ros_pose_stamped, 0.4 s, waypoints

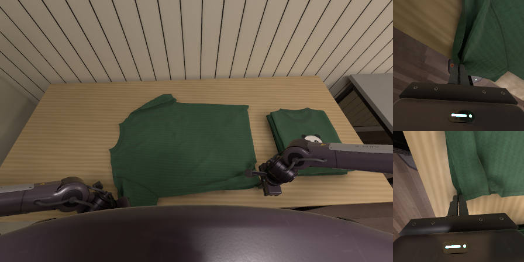R 293 -271 26, 0 -1 -100, 100 0 0, 3. L 185 277 32, 0 0 -100, 49 -87 0, 3. Base. Head 0 58. Camera 123 0 735, 53 0 -85, 0 -100 0
right_pose: {position: {x: 0.2931, y: -0.2709, z: 0.0259}, orientation: {x: 0.707, y: 0.707, z: -0.002, w: 0.002}}
right_gripper: {position: 0.0025}
left_pose: {position: {x: 0.1851, y: 0.2772, z: 0.0320}, orientation: {x: -0.967, y: -0.255, z: -0.001, w: 0.002}}
left_gripper: {position: 0.0032}
base: {forward: 0.0000, left: 0.0000, turn_left: 0.000}
head: {pan: -0.003, tilt: 1.012}

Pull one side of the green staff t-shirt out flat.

right_pose: {position: {x: 0.2928, y: -0.2715, z: 0.0250}, orientation: {x: 0.707, y: 0.707, z: 0.001, w: 0.005}}
right_gripper: {position: 0.0029}
left_pose: {position: {x: 0.1980, y: 0.2783, z: 0.0379}, orientation: {x: -0.967, y: -0.254, z: -0.001, w: 0.002}}
left_gripper: {position: 0.0000}
base: {forward: 0.0001, left: -0.0002, turn_left: 0.000}
head: {pan: -0.005, tilt: 1.011}
